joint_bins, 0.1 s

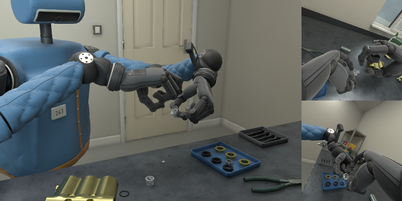R joints 81 56 -57 128 -138 57 -117, 571 -145 173, 45 38 -80, 81 19 55, 12, tips 17 27 108, 26 66 109, 6 44 75, -13 40 66. L joints 88 -1 -51 51 96 -75 27, 585 -130 135, -62 -53 -58, -74 64 20, 4, tips 17 -30 108, 25 -56 110, 6 -45 63, -14 -43 56. Torso joints 270. Camera 757 -779 365, -34 90 -27, 94 35 0

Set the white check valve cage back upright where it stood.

127 127 127 128 126 128 128 30 128 128 128 128 128 128 128 128 128 128 128 128 128 128 128 128 128 128 128 0 128 128 128 128 128 128 128 128 128 128 128 128 128
